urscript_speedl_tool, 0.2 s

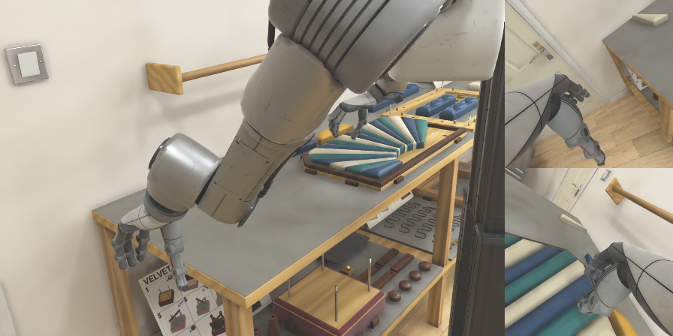R 274 501 1482, -29 96 1, -95 -28 -14, 48, tips 13 19 134, 25 83 136, 6 83 136, -12 83 131. L -180 430 649, 0 100 0, 78 0 -63, 104, tips 9 10 133, 25 -112 135, 6 -113 135, -11 -113 131. Base. Camera 1403, -2 38 93, 100 7 0

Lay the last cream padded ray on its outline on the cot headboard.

speedl(in_tool([0.088, 0.265, 0.081, 0.14, 0.12, -0.30]), a=5) # right
rq_move(135) # right
set_thumb([0.000, 0.000, 0.000]) # right
set_index([0.000, 0.000, 0.000]) # right
set_middle([0.000, 0.000, 0.000]) # right
set_ring([0.000, 0.000, 0.000]) # right
speedl(in_tool([0.000, 0.000, 0.000, 0.00, 0.00, 0.00]), a=5) # left
rq_move(0) # left
set_thumb([0.000, 0.000, 0.000]) # left
set_index([0.000, 0.000, 0.000]) # left
set_middle([0.000, 0.000, 0.000]) # left
set_ring([0.000, 0.000, 0.000]) # left
set_base([0.000, 0.000, 0.00])
